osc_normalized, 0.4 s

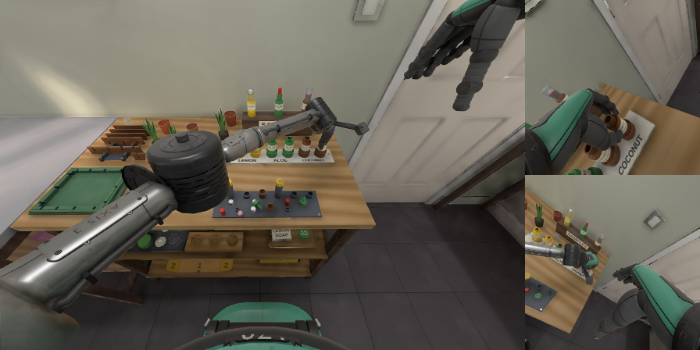R 425 -275 349, 0 -1 -100, 100 0 0, 96, tips 15 -12 123, 21 106 124, 4 106 125, -13 107 122, -28 104 102. L 640 -221 67, 16 -9 -98, -86 47 -18, 28, tips 15 -24 124, 24 -67 125, 6 -68 125, -10 -43 56, -22 -41 51. Base. Head 0 42. Camera 133 0 463, 66 0 -75, 0 -100 0

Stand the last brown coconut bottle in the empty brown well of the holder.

[0.000, 0.000, 0.000, 0.000, 0.000, 0.000, -1.00, 0.000, 0.000, 0.000, 0.000, 0.000, 0.000, 0.000, 0.000, 0.000, 0.000, 0.000, 0.000, 0.000, 0.000, 0.000, 0.004, 0.000, 0.122, 0.000, 0.000, 0.000, 0.23, 0.000, 0.033, 0.001, 0.000, -0.037, 0.002, 0.000, -0.032, 0.001, 0.001, 0.014, 0.026, -0.005, -0.006, 0.009, 0.000, 0.000, 0.000, 0.000, 0.000]
